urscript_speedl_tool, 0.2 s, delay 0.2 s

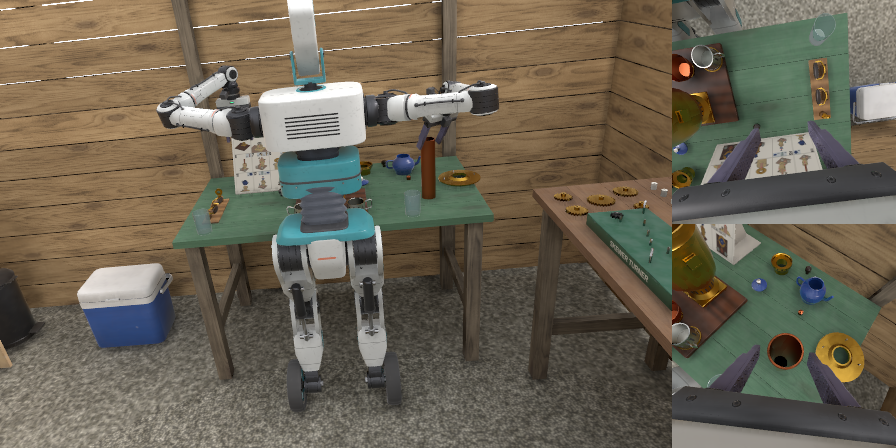R 306 643 1936, -25 87 43, 87 1 50, 84. L -455 575 2028, 0 100 0, -100 0 0, 84. Base. Camera 1619, -4 45 89, 100 10 0

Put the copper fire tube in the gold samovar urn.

speedl(in_tool([0.001, -0.002, 0.041, 0.00, 0.00, 0.00]), a=5) # right
rq_move(88) # right
speedl(in_tool([0.000, 0.000, 0.000, 0.00, 0.00, 0.00]), a=5) # left
rq_move(88) # left
set_base([0.000, 0.000, 0.00])
